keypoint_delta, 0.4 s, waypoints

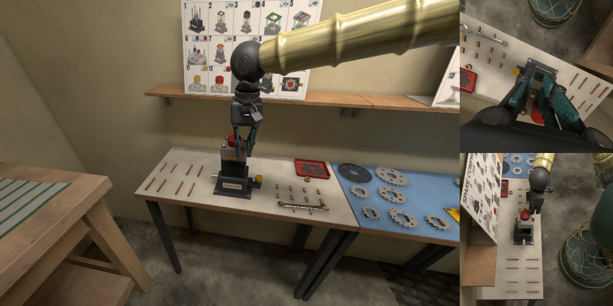R 42 288 443, -1 100 0, -100 -1 5, 19. Camera 509, 0 57 82, 100 0 0

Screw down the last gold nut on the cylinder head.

R511500504495500518502501481
